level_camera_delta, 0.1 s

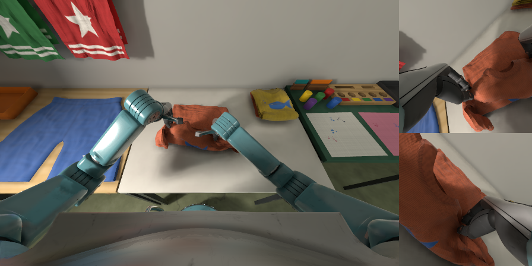R 75 544 329, -1 100 -10, 11 10 99, 0, tips 15 36 125, 21 51 126, 5 51 126. L -126 448 334, 0 100 -4, 0 -4 -100, 0, tips 16 -38 125, 22 -51 125, 4 -48 126. Base. Head 0 57. Camera 1346, 0 84 54, 100 0 0

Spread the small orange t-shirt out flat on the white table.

R500500500t504536482i497475487m500486493 L500500500t504463481i497522488m501512493 B500500500 E499500
